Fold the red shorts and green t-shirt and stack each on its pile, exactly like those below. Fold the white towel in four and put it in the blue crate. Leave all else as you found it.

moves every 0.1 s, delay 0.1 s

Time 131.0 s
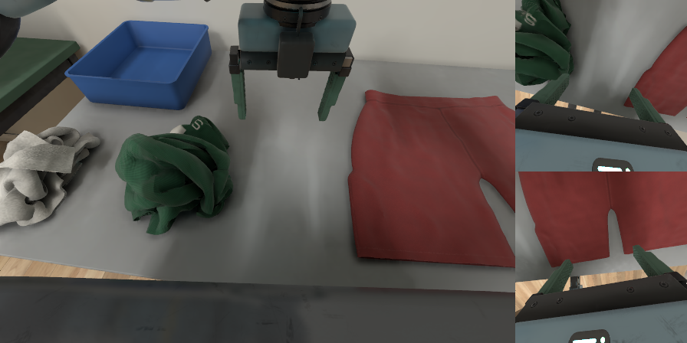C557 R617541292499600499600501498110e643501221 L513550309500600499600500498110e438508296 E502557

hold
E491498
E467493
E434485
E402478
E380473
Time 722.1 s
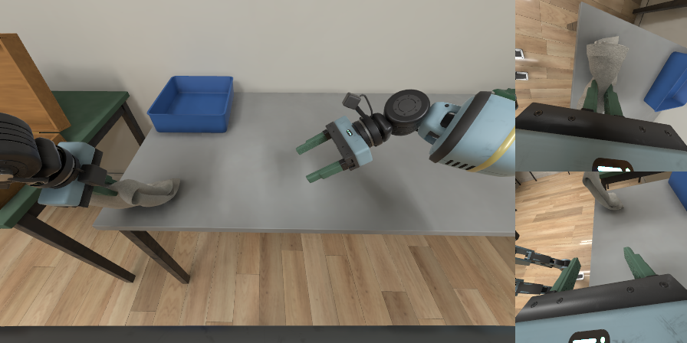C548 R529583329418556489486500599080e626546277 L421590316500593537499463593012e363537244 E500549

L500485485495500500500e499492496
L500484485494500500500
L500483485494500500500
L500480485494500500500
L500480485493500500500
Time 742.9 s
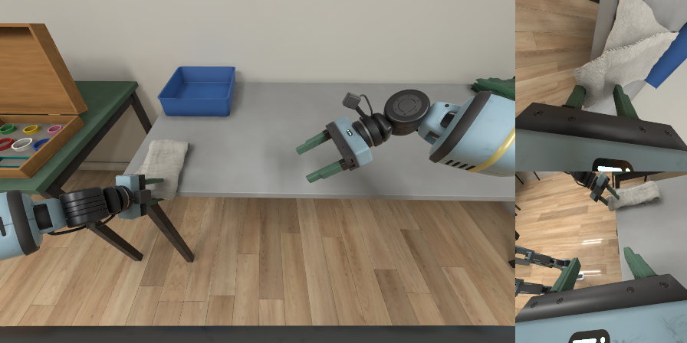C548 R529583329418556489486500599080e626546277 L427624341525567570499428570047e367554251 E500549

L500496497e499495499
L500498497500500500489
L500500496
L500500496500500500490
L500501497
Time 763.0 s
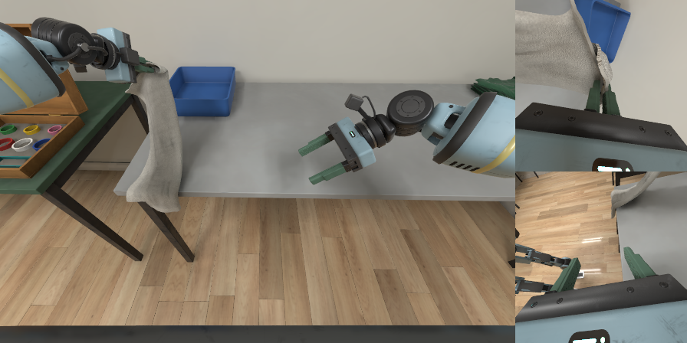C548 R531583328419557489486500599080e627546276 L423557403523554581498417556006e392533284 E500549

R507502496501499498500 L500484485496496500500
R508502495 L500483483497497500500
R508502495500500498500 L499484482496497500500
R508502494500500498500 L498485481495496500500
R509501494500500498497 L499484481496496500500
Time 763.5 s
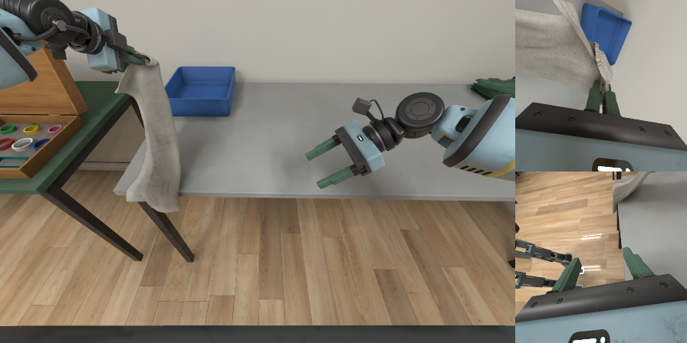C548 R535584325421560489486500599077e630546274 L423548394518560578494421562006e388527279 E500549

R510502494500500497500 L499485480496496500500
R510502495500500497500 L498486478495495500500
R510502494501499497500 L498486477494494499500
R510503493501499497496 L497487476494492499500
R511503494500500498500 L497487475494491499500e495485489
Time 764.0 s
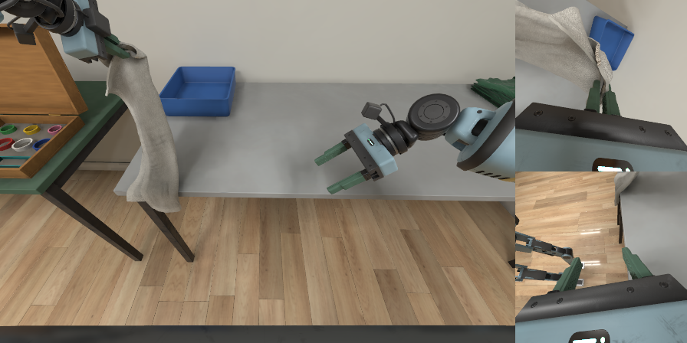C548 R541585322424564489485499599070e633545270 L422540381510567574486428568006e384521274 E500549

R511502494500500498500 L497487473494492499500
R511502493500500497500 L495488472494491499500
R511503493500500497497 L494489472494491499500
R511503493501499497500e506494492 L494491472494491499500
R512503493501499497500 L494493472493490499500
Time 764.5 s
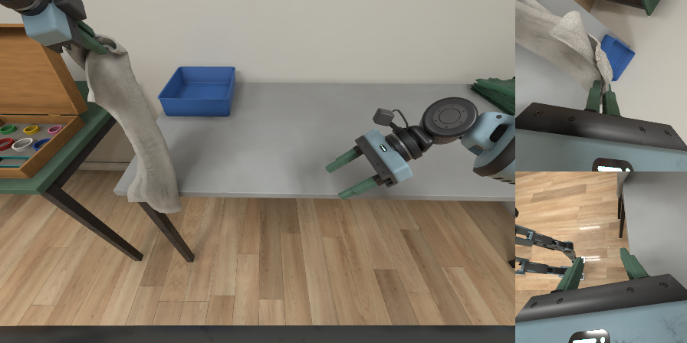C548 R548587318428568489485499599067e637543264 L419533365499575566472437572006e380514267 E500549

R512502493500500497500 L493496472494489499500
R512503492500500496496 L492497473495489498500
R512503492 L491499473496488497500
R512502493500499497500 L489500473496487497500e493496488
R512503493500499496500 L487500473496486498500e492496486
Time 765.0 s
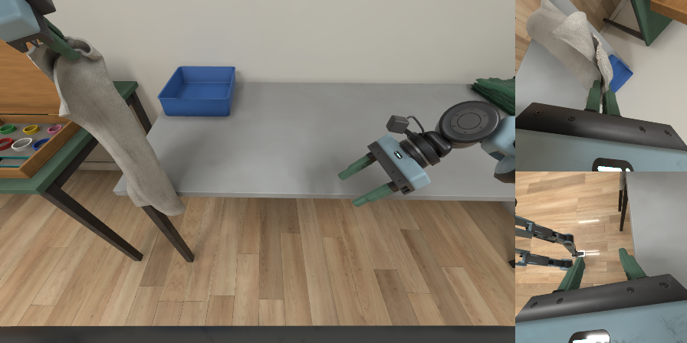C548 R554588314431572489484500599063e640542260 L415531351489581558455444570006e377512262 E500549

R512503493501500497497 L486500473496486498500
R512503492501500497500 L485501474496486497500
R512503492500500497500 L484500475497486497500
R512502493500499497500 L483500477497486497500
R512502493500499497496 L484500479497486498500
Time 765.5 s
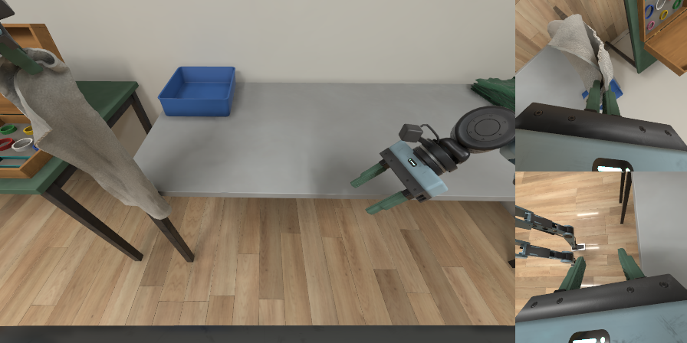C548 R560590310436576490484500599060e642541255 L407532336479585548435451558006e373512255 E500549

R512502493500500497500 L483502481497486498500
R512503493501500497500 L482504482498487497500
R511503494501500497500 L481507483499487497500
R511502493500499497497 L481509484499486497500
R511502493500499497500 L481511485498486497500
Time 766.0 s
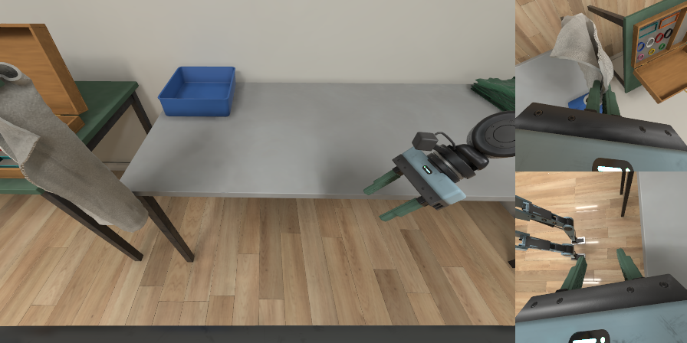C548 R567591307441580490483500599053e645541250 L397534326472588539420456541006e369515249 E500549

R511502494500500497500 L481511487498487497500
R510503494500500497500 L481512489499488497500
R510503494500500497497 L481513490499488498500
R510502494500500498500 L482513492498489498500
R509502495501500498500 L484513494499491498500e496505492
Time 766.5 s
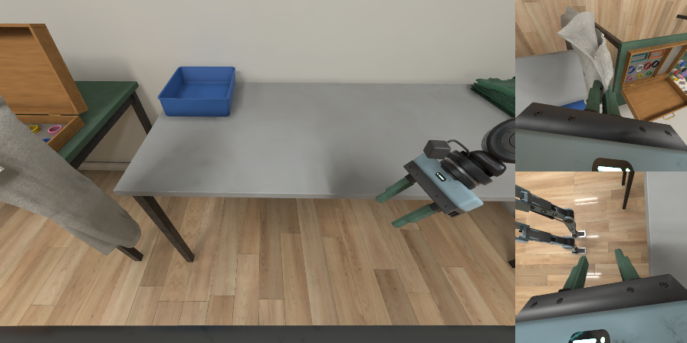C548 R573592303445583490483500598050e647541245 L387541319468590529410462521006e365520244 E500549

R509502495501499498500 L485513495500492499500e496506492
R509502495500499498500 L486514495500492499500e496506492
R508501495500500498500 L487516496500493499500
R507501495500500498497 L488515497500494499500
R507502496500500498500 L488516497500494499500
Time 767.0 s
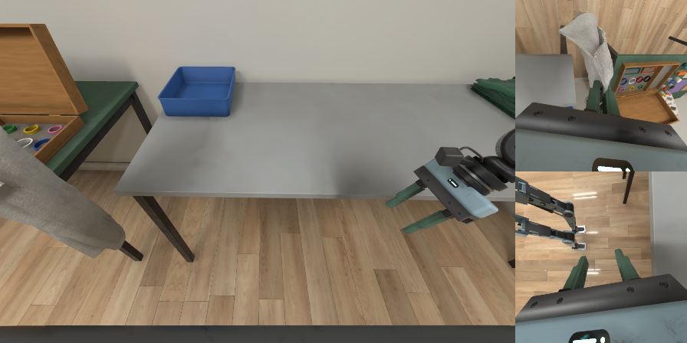C548 R578593300448585491482500598050e648541241 L379549316467591524407464508006e363524240 E500549

R506502496500500498500 L488515498500495499500
R505501497 L490514499500495499500
R505501497500500499500 L491512499500496499500
L495507499500498500500
hold
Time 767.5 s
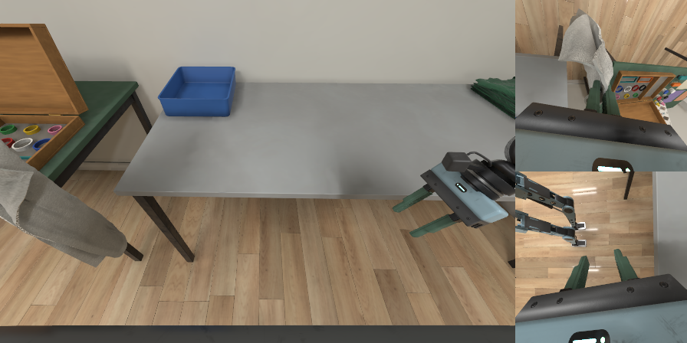C548 R581594299451586491482500598047e649541238 L373557315467592521406466499006e361528237 E500549

L500500500
hold
hold
hold
E506503
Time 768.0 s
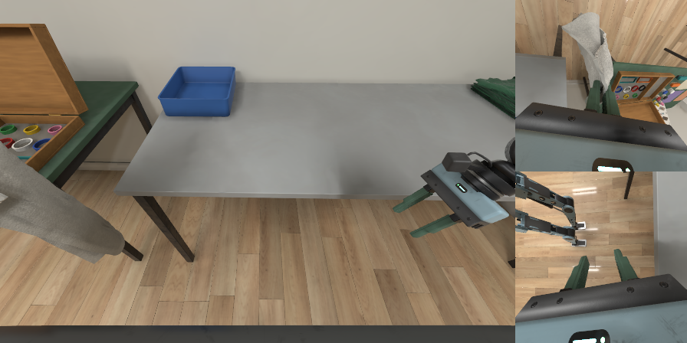C548 R581594299451586491482500598047e649541238 L373557315466592521406466499006e361528237 E500549

E527511
E558524
E585534
E596539
E584534
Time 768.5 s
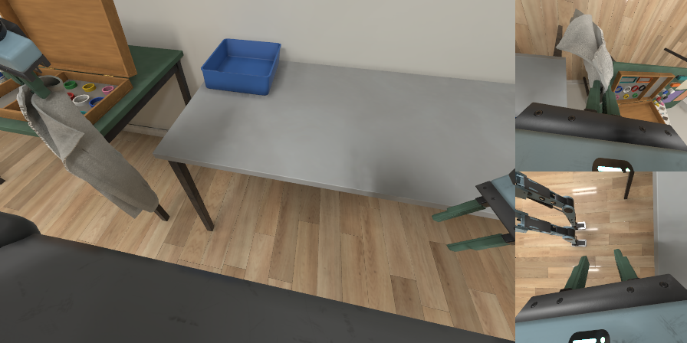C556 R598592274450586506513500599047e644538196 L406554353474592530410466528006e370526282 E518556

E554522
hold
hold
hold
hold
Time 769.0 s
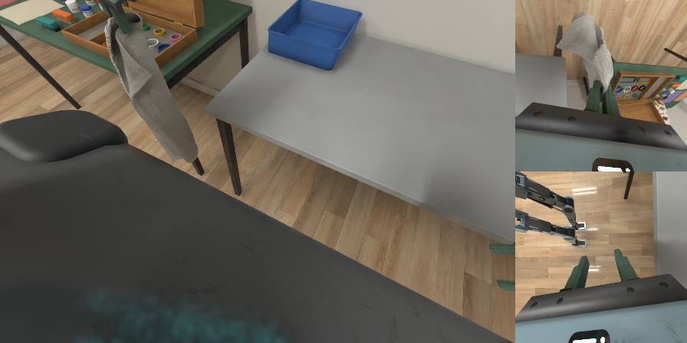C560 R604590257452586515531500595047e635537172 L430553371480592534417466544006e382524308 E528560

hold
hold
hold
hold
hold
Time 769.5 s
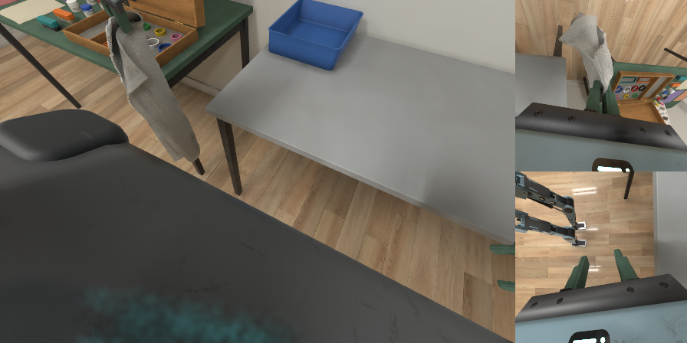C560 R604590257452586515531500595047e635537172 L430553371480592534417466544006e382524308 E529560

hold
hold
hold
hold
hold
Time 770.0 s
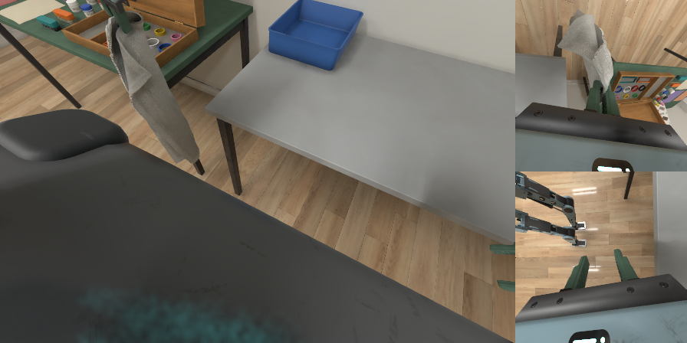C560 R604590257452586515531500595047e635537172 L430553371480592534417466544006e382524308 E529560

hold
hold
hold
B503500500
B510501500
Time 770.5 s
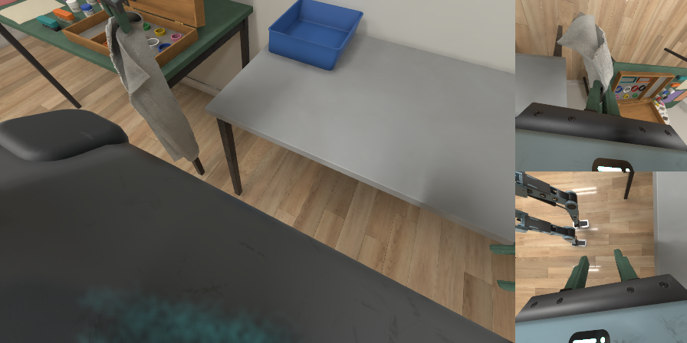C560 R605590257452586515531500595047e635537172 L430553371480592534417466544006e382524308 E529560

B520503500
B530505500
B539506500
B547507500
B554508499
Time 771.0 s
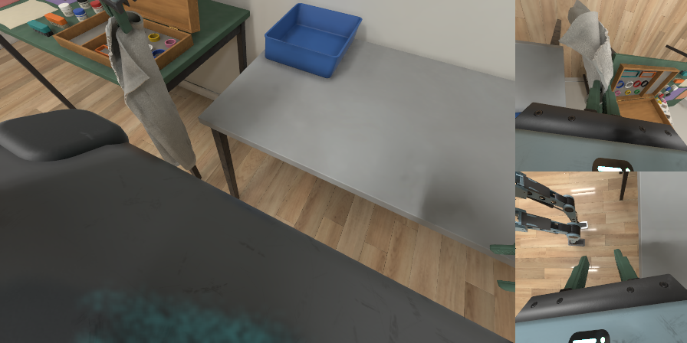C560 R605590257452586516531500595047e634537169 L430553371480592534417466544006e381524306 E529560

B559509499
B563510500
B565510500
B565510500
B564510500
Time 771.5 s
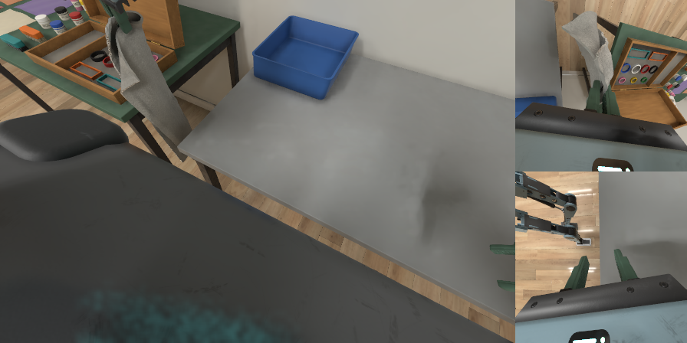C560 R605590257452586515531500595047e634537168 L430553371480592534417466544006e381524304 E529560

B561510500
B556509499
B551507499
B544506500
B535505500
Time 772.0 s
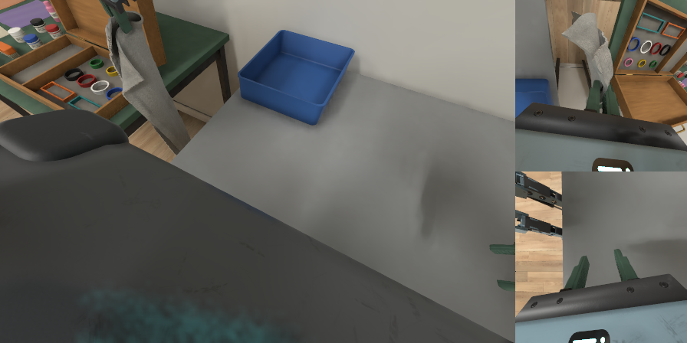C560 R604590257452586515531500595047e634537169 L430553371480592534417466544006e381524305 E529560

B526504500
B516503500
hold
hold
hold
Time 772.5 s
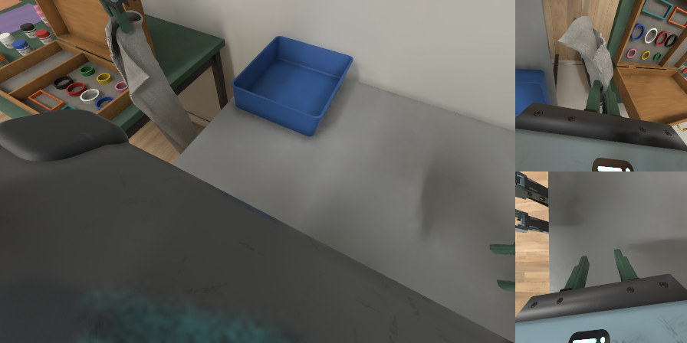C560 R604590257452586515531501595047e635537171 L430553371480592534417466544006e382524307 E529560

hold
hold
hold
hold
hold
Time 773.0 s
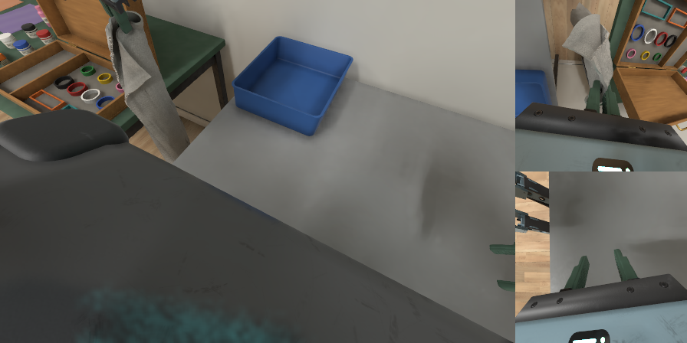C560 R604590257452586515531500595047e635537171 L430553371480592534417466544006e382524308 E529560

hold
hold
hold
hold
hold
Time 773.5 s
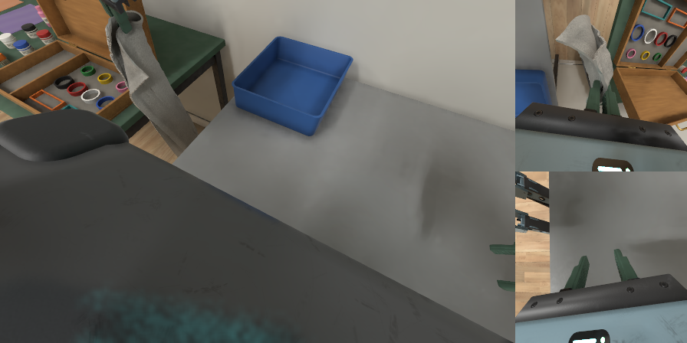C560 R604590257452586515531500595047e635537172 L430553371480592534417466544006e382524308 E529560

hold
hold
hold
hold
hold
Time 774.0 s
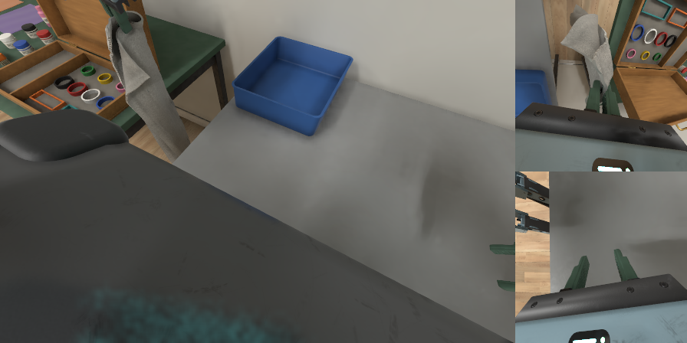C560 R604590257452586515531500595047e635537172 L430553371480592534417466544006e382524308 E529560

hold
hold
hold
hold
hold
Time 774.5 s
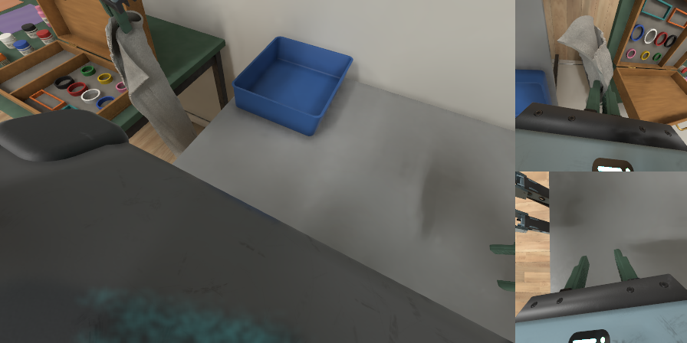C560 R604590257452586515531500595047e635537172 L430553371480592534417466544006e382524308 E529560

hold
hold
hold
hold
hold
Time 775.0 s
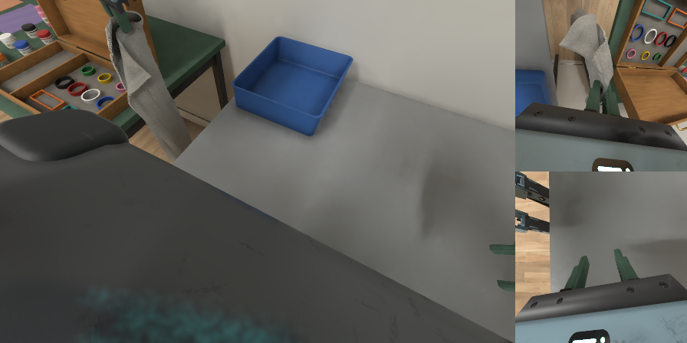C560 R604590257452586515531500595047e635537172 L430553371480592534417466544006e382524308 E529560

hold
hold
hold
hold
hold
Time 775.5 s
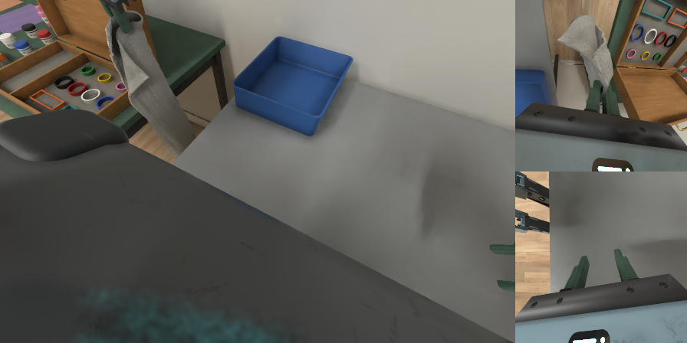C560 R604590257452586515531500595047e635537172 L430553371480592534417466544006e382524308 E529560

hold
hold
hold
hold
hold
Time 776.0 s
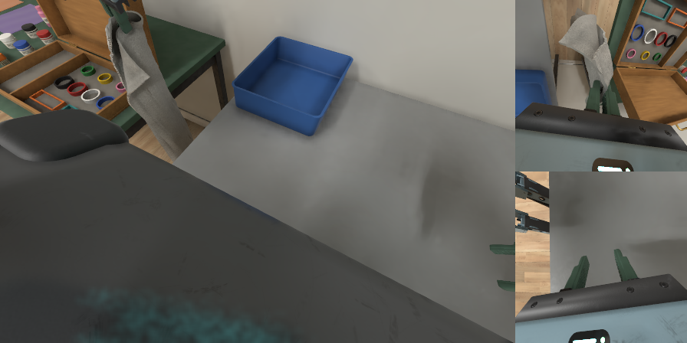C560 R604590257452586515531500595047e635537172 L430553371480592534417466544006e382524308 E529560

hold
hold
hold
hold
hold
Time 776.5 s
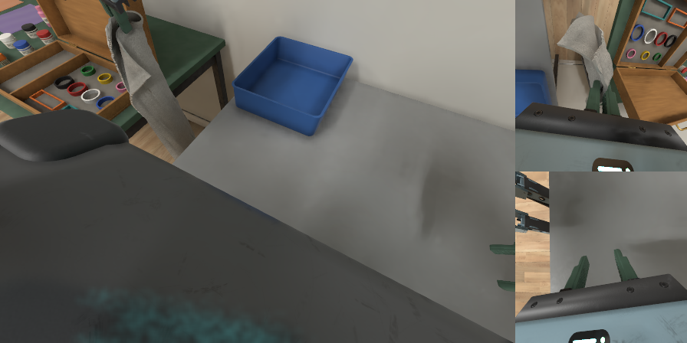C560 R604590257452586515531500595047e635537172 L430553371480592534417466544006e382524308 E529560

hold
hold
hold
hold
hold
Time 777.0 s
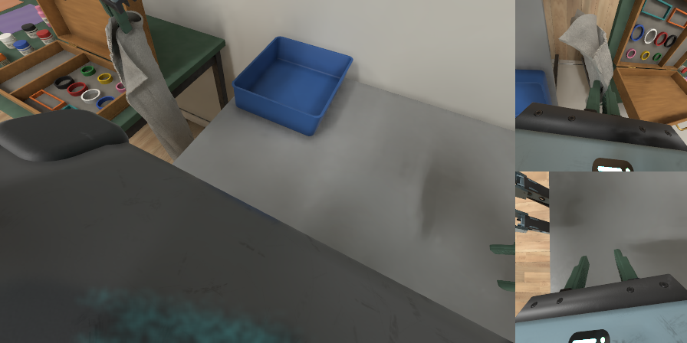C560 R604590257452586515531500595047e635537172 L430553371480592534417466544006e382524308 E529560

hold
hold
hold
hold
hold
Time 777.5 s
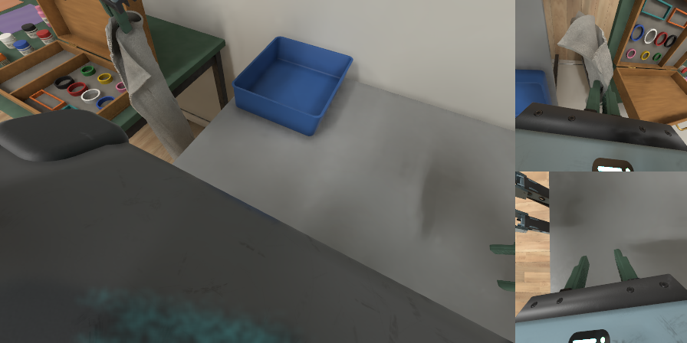C560 R604590257452586515531500595047e635537172 L430553371480592534417466544006e382524308 E529560

hold
hold
hold
hold
hold
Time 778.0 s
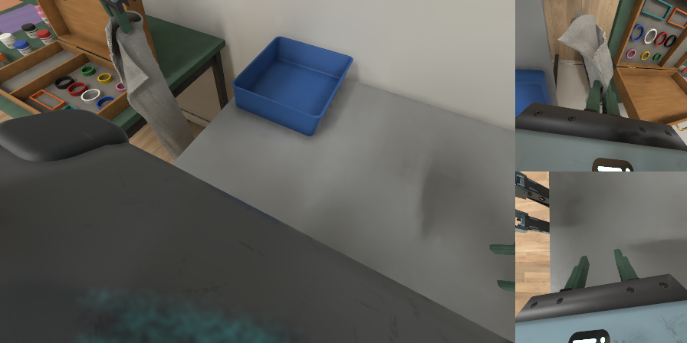C560 R604590257452586515531500595047e635537172 L430553371480592534417466544006e382524308 E529560

hold
hold
hold
hold
hold
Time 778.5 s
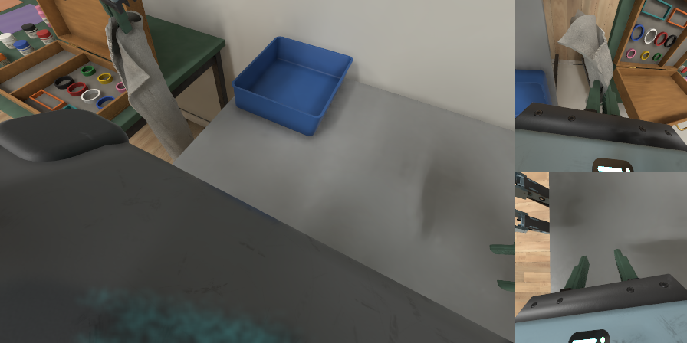C560 R604590257452586515531500595047e635537172 L430553371480592534417466544006e382524308 E529560

hold
L505502499
L511504497
L514505497
L514506497501500501500
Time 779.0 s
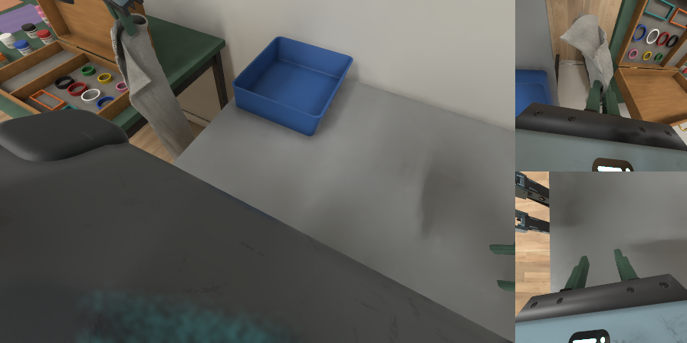C560 R604590257452586515531500595047e635537172 L433554370480592534417466544006e383524309 E529560

L515506497
L516506496
L518507495
L519507495500499501500
L519507494
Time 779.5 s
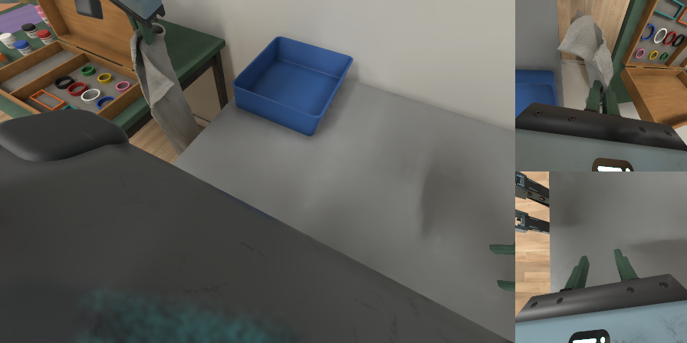C560 R604590257452586515531500595047e635537172 L443558368478591535417464543006e388522313 E529560

L519508493
L520508492501500501500
L521508491e512493508
L521508491500500501500
L521508491
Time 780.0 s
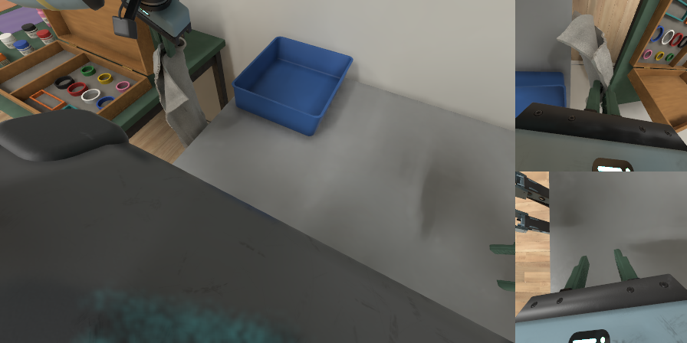C560 R605590257452586515531500595047e635537172 L453562364477590536418462543006e394520317 E529560

L522509489499500501500
L523508489500499501500
L523509489500499501500
L523509489500500501500
L523509488500500502500e523494510
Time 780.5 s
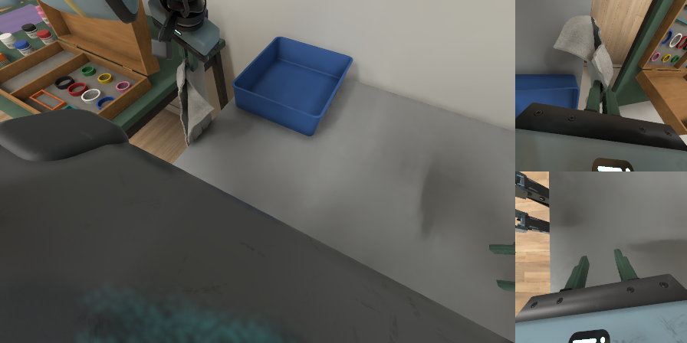C560 R605591257452586515531500595047e635537172 L467568358474590535419460542006e406518324 E529560

L524509488e524492509
L525509487500500501500e525495509
L524509487499500501500
L524508487499500501500
L525508487
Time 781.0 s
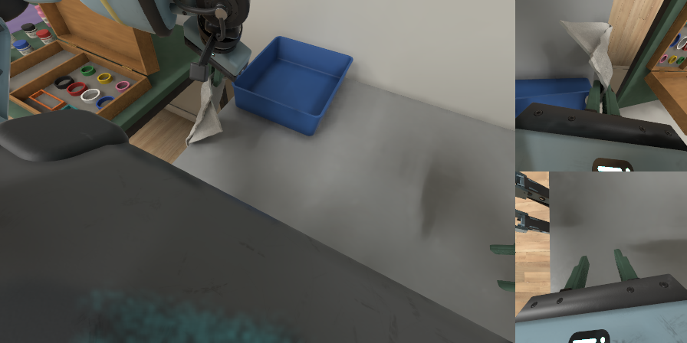C560 R604590257452586515531500595047e635537172 L479572352472590535420458542006e417515328 E529560

L526509487500499500500
L525509486499499500500
L525509486
L525509487499500501500
L525508487
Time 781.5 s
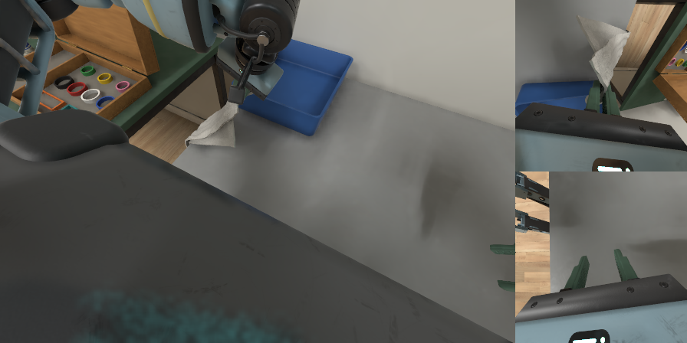C560 R604590257452586515531500595047e635537172 L493577344471590533420458542006e432516332 E529560

L525508486e529499501
L525509486
L524508487499499500500
L523509488
L523509488499500500500
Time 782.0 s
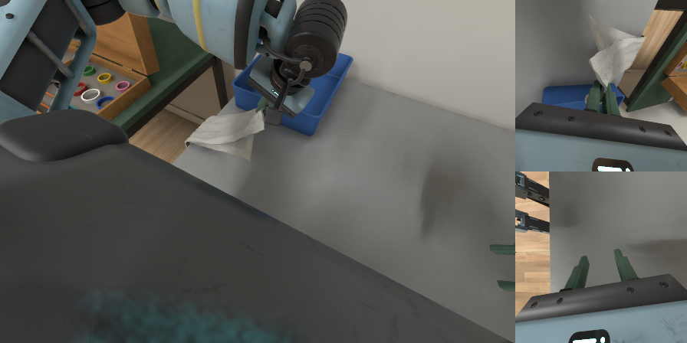C560 R604590257452586515531500595047e635537172 L507582337469590532420458542006e448517333 E529560

L522509488499500500500
L521509488
L521509489499499500500
L520509489
L519509490499500500500
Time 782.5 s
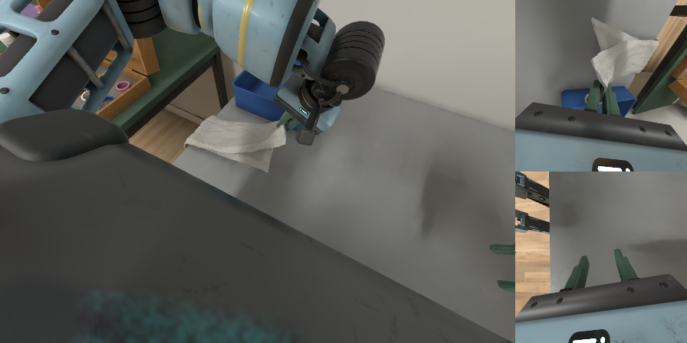C560 R604590257452586515531500595047e635537172 L519587331469590530419458542006e462521332 E529560

L519509490499500500500
L518509490
L516508491499500501500
L515507492
L515508492499499500500
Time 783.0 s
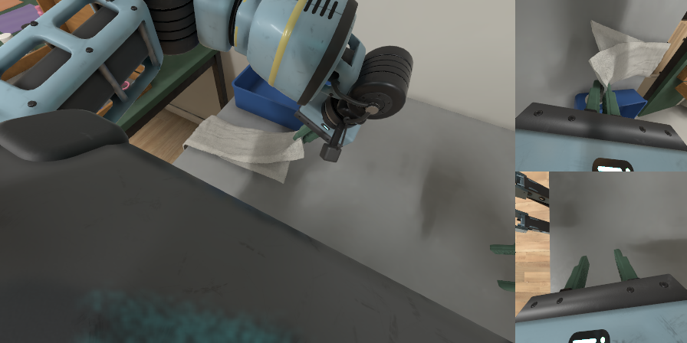C560 R604590257452586515531500595047e635537172 L529592326468590529420458542006e473525329 E529560

L514508493
L513507493
L512506493500500500500
L510505494
L506503497499500500500
